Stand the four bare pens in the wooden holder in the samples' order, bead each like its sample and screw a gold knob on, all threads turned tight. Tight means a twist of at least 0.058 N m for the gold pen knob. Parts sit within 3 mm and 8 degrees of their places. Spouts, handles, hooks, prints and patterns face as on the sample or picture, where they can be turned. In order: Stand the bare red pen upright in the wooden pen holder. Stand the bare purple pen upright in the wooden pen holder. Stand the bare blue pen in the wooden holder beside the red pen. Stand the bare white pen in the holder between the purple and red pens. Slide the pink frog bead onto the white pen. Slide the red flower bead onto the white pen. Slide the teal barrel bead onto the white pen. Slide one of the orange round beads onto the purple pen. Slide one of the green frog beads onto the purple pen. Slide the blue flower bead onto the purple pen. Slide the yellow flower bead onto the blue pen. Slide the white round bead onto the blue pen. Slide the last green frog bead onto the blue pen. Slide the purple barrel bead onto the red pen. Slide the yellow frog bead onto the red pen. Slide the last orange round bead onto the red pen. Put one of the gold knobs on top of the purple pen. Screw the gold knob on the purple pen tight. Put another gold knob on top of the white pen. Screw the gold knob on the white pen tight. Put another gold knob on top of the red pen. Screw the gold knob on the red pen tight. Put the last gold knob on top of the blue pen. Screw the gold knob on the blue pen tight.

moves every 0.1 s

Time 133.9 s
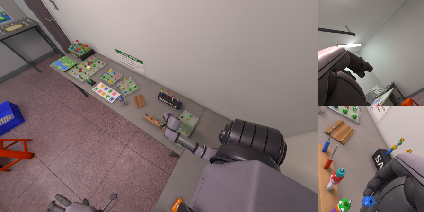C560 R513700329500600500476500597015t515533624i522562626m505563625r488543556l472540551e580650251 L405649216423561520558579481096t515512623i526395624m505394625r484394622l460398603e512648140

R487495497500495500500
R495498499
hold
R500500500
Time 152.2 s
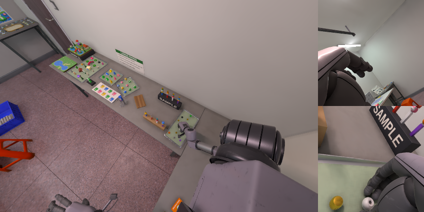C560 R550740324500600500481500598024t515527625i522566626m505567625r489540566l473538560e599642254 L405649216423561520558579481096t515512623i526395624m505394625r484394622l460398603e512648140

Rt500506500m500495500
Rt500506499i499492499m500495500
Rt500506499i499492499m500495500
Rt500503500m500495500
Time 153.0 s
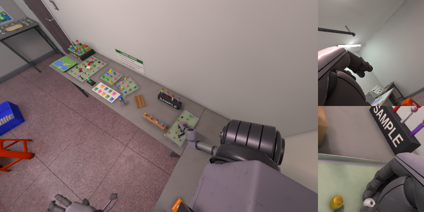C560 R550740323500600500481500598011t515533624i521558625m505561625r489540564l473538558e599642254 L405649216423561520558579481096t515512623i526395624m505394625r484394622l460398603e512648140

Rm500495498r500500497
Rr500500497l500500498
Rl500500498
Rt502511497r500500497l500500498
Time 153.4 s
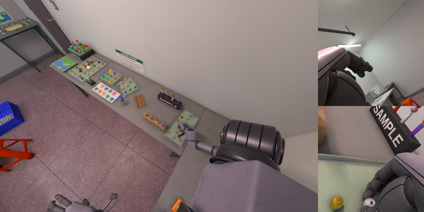C560 R550740323500600500481500598011t515533624i521558625m505561625r489540561l473538555e599642254 L405649216423561520558579481096t515512623i526395624m505394625r484394622l460398603e512648140

Rl500500498
Rr500501497l500501498
R499496500
R497490501500499500500r500501498l500501498
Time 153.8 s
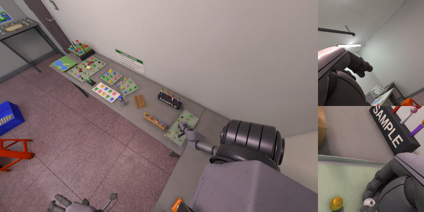C560 R549739323500600500481500598011t515533624i521558625m505561625r488541557l473539553e600642254 L405649216423561520558579481096t515512623i526395624m505394625r484394622l460398603e512648140

R491481504500496500500
R484473507500493500500
R475468510500489500500r500502499l500501499
R467467513500486500500
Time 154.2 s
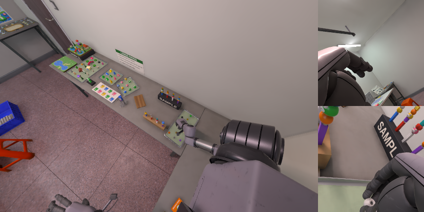C560 R542728327500600500469500595011t515533624i521558625m505561625r488542556l472540551e602640255 L405649216423561520558579481096t515512623i526395624m505394625r484394622l460398603e512648140

R461468515500484500500
R459470516500484500500
R458472516500483500500
R457473517500483500500
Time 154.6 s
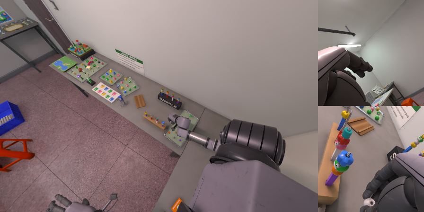C560 R524715333500600500447500585011t515534624i521558625m505561625r488543556l472540551e598643261 L405649216423561520558579481096t515512623i526395624m505394625r484394622l460398603e512648140

R456475517500483500500
R455476517500483500500
R455477517500483500500
R455478518500483500500
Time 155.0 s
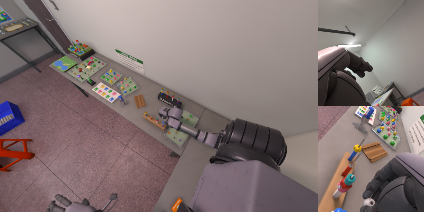C560 R506706340500600500429500570011t515534624i521558625m505561625r488543556l472540551e587647271 L405649216423561520558579481096t515512623i526395624m505394625r484394622l460398603e512648140

R454481518500484500500
R453482518500483500500
R453484518500483500500
R453487518500484500500
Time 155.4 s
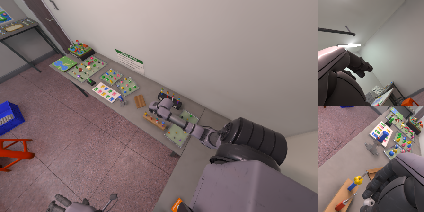C560 R487699348500600500414500551011t515534624i521558625m505561625r488543556l472540551e571650282 L405649216423561520558579481096t515512623i526395624m505394625r484394622l460398603e512648140

R454492518500485501500
R459497515500486501500
R471501512500489500500
R480503508500492500500
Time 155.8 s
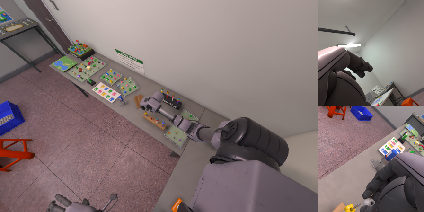C560 R471698354500600500406500534011t515534624i521558625m505561625r488543556l472540551e553649290 L405649216423561520558579481096t515512623i526395624m505394625r484394622l460398603e512648140

R491503503
hold
hold
hold
hold
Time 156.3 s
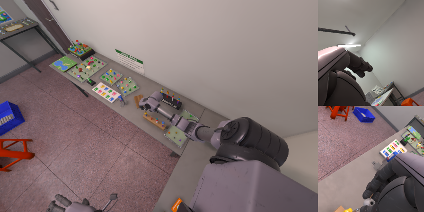C560 R470698354500600500405500532011t515534624i521558625m505561625r488543556l472540551e550648291 L405649216423561520558579481096t515512623i526395624m505394625r484394622l460398603e512648140

hold
R500501500
R500503499
R501506497
R501509496
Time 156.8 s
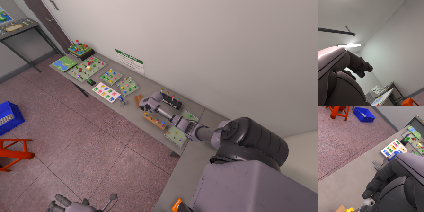C560 R470700354500600500405500532011t515534624i521558625m505561625r488543556l472540551e550648290 L405649216423561520558579481096t515512623i526395624m505394625r484394622l460398603e512648140

R501511497
R500513498
R500516499
R499518500
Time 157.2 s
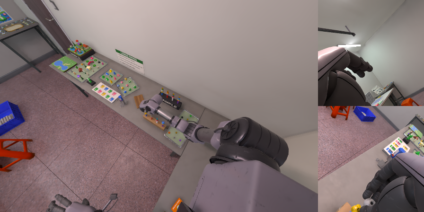C560 R470706353500600500405500532011t515534624i521558625m505561625r488543556l472540551e549649289 L405649216423561520558579481096t515512623i526395624m505394625r484394622l460398603e512648140

R499518500
R500517500
R501514500
R500509500
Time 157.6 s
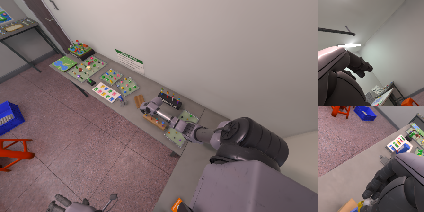C560 R470712353500600500405500532011t515534624i521558625m505561625r488543556l472540551e547649289 L405649216423561520558579481096t515512623i526395624m505394625r484394622l460398603e512648140

hold
R500501500
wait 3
Rt500505498i500497499m500498499
Rt500499500i500499500m500499500
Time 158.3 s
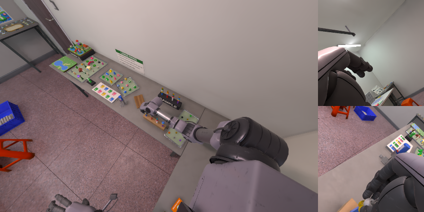C560 R470713353500600500405500532011t515533624i521558625m505561625r488543556l472540551e547649289 L405649216423561520558579481096t515512623i526395624m505394625r484394622l460398603e512648140

Ri500501500m500501500
hold
Rt501500500i500502500m500502500
Rt500499500
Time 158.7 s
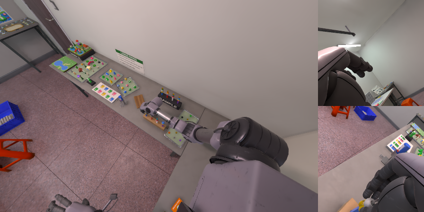C560 R470713353500600500405500532015t516531624i522560626m505563625r488543556l472540551e547649289 L405649216423561520558579481096t515512623i526395624m505394625r484394622l460398603e512648140

Rt500496500i500504500m500505500
Rm500504500
Ri500505500m500502500r500498504l500499504
Rr500499505
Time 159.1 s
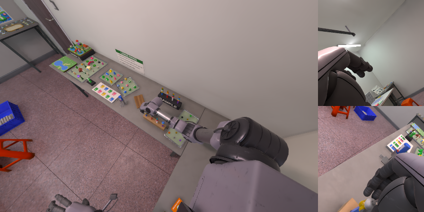C560 R470713353500600500405500532023t515528624i522565626m505566625r488542558l473539553e547649289 L405649216423561520558579481096t515512623i526395624m505394625r484394622l460398603e512648140

R500497500r500499505l500499505
R500492500r500499506l500499504
R503484500l500499504
R507474501r500499504
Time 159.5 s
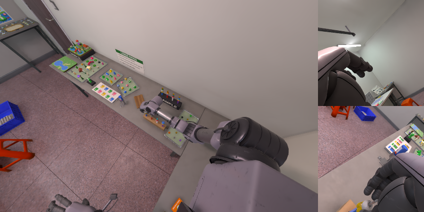C560 R471708353500600500405500532023t515528624i522566626m505566625r489540565l473538559e548649289 L405649216423561520558579481096t515512623i526395624m505394625r484394622l460398603e512648140

R516470501500499499500
R529473502500498499500
R541484502500497500500t500497500i500503500m500503500
R549496502
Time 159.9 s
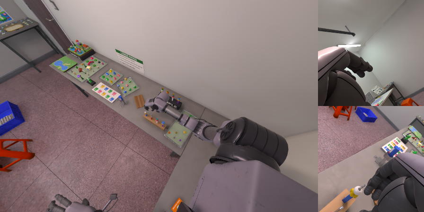C560 R484699354500600501405500530026t515526624i522567626m505567625r489540566l473538559e563648292 L405649216423561520558579481096t515512623i526395624m505394625r484394622l460398603e512648140

R552506502500498500500i500503500
R552511502500498500500
R552513502499497500500
R552515502
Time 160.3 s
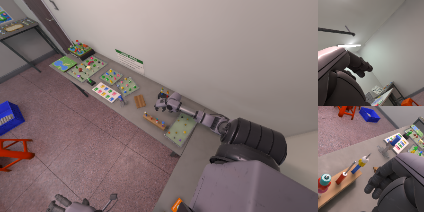C560 R506703354501600500404500526029t515525624i522569626m505569625r489540566l473538559e586640296 L405649216423561520558579481096t515512623i526395624m505394625r484394622l460398603e512648140

R551516503500498500500
R551516502500498500500
R551516502500497500500
R552517503
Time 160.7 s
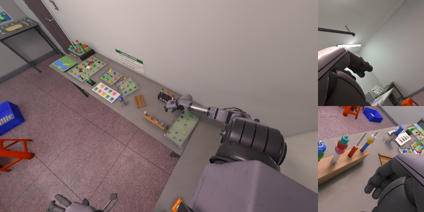C560 R527710355500600500403500523029t515525624i522569626m505569625r489540566l473538559e602628300 L405649216423561520558579481096t515512623i526395624m505394625r484394622l460398603e512648140

R553517503500498500500
R552517502500498500500
R550516502500497500500
R552517502
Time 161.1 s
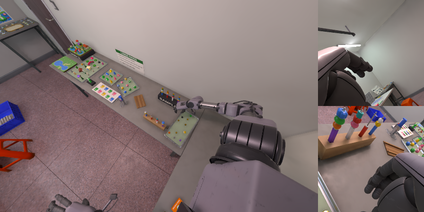C560 R549717356500600501402500520029t515525624i522569626m505569625r489540566l473538559e611617304 L405649216423561520558579481096t515512623i526395624m505394625r484394622l460398603e512648140

R552515502499498500500
R551515501499497499500
R549515502500497500500
R547515501500498500500
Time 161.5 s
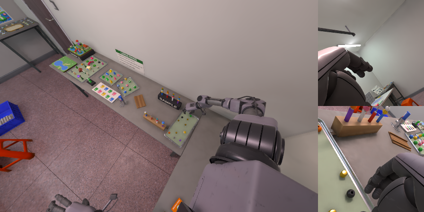C560 R570724357500600501401500517029t515525624i522569626m505569625r489540566l473538559e612612308 L405649216423561520558579481096t515512623i526395624m505394625r484394622l460398603e512648140

R538512501500498500500
R527509500
R516506500
hold
